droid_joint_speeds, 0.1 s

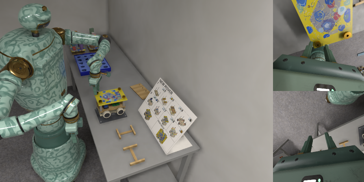R joints 47 75 -42 122 120 -118 66, 373 -368 222, 1 0 -100, -26 97 0, 42. L joints 87 25 -95 118 111 -103 -57, 357 58 188, 0 -1 -100, -6 -100 1, 38. Torso joints 367. Base. Camera 706 -995 1008, -6 80 -59, 99 12 6

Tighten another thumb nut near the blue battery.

[0.00, 0.00, 0.00, 0.00, 0.00, 0.00, 0.00, 0.62, -0.04, 0.01, -0.02, 0.00, -0.06, 0.02, -0.01, 0.65, 0.000, 0.000, 0.000, 0.00]
